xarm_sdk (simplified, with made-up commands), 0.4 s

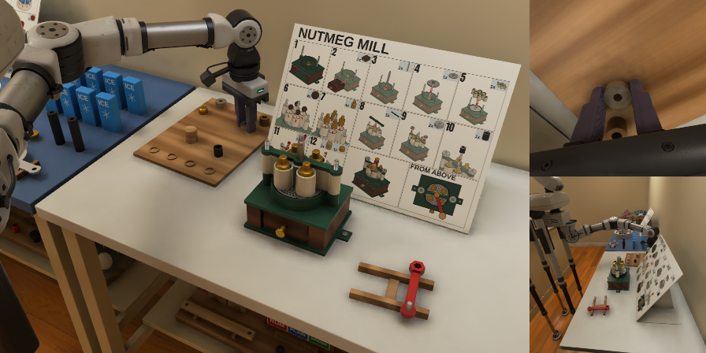R 845 -158 24, 0 0 -100, 54 84 0, 27. Base. Camera -114 -543 645, 75 27 -60, 33 -95 -1
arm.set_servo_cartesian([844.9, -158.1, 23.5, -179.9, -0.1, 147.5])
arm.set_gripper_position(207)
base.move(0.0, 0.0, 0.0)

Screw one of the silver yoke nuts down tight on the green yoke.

arm.set_servo_cartesian([845.5, -157.9, 66.7, -179.9, -0.1, 147.5])
arm.set_gripper_position(1)
